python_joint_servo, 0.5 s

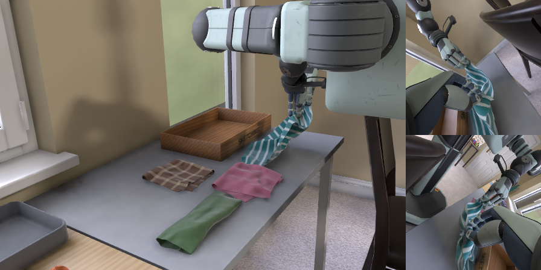R joints 140 43 -35 100 -32 -56 -127, 329 -401 904, 0 8 -100, -11 99 8, 0, tips 14 36 102, 17 48 105, 3 48 105, -10 43 102. L joints 90 -14 80 97 44 26 -60, 305 -253 903, 3 -9 -100, -30 95 -9, 0, tips 13 -37 103, 18 -47 105, 4 -45 104, -10 -42 102. Torso joints 742. Base. Camera -79 778 1223, 54 -77 -33, -82 -56 -4
right.servo_j([2.448, 0.750, -0.606, 1.746, -0.561, -0.982, -2.210])
right.gripper.move(0.000)
right.move_thumb(0.014, 0.036, 0.102)
right.move_index(0.017, 0.048, 0.105)
right.move_middle(0.003, 0.048, 0.105)
right.move_ring(-0.010, 0.043, 0.102)
left.servo_j([1.573, -0.248, 1.389, 1.695, 0.767, 0.455, -1.050])
left.gripper.move(0.000)
left.move_thumb(0.013, -0.037, 0.103)
left.move_index(0.018, -0.047, 0.105)
left.move_middle(0.004, -0.045, 0.104)
left.move_ring(-0.010, -0.042, 0.102)
torso.move(0.742)
base.move(0.000, 0.000, 0.000)

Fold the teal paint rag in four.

right.servo_j([2.694, 0.693, -0.745, 1.796, -0.578, -1.079, -2.103])
right.move_thumb(0.015, 0.051, 0.095)
right.move_index(0.017, 0.036, 0.100)
right.move_middle(0.004, 0.043, 0.103)
left.servo_j([1.703, -0.199, 1.529, 1.713, 0.854, 0.249, -1.085])
left.move_thumb(0.015, -0.053, 0.095)
left.move_index(0.017, -0.034, 0.100)
left.move_middle(0.004, -0.041, 0.102)
